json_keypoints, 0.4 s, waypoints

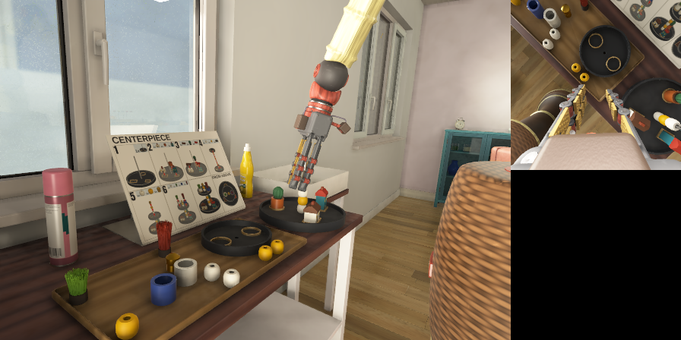R 532 -118 187, 19 18 -96, 69 -72 0, 43. Base. Camera 198 611 361, 53 -83 -19, -84 -54 4
{"arm": {"points": [509.0, -139.3, 302.9, 510.2, -94.9, 187.1, 553.6, -140.2, 187.2]}, "base": [0.0, 0.0, 0.000]}

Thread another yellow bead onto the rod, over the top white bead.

{"arm": {"points": [520.1, 14.6, 288.6, 503.4, 48.7, 170.5, 558.2, 18.1, 170.6]}}
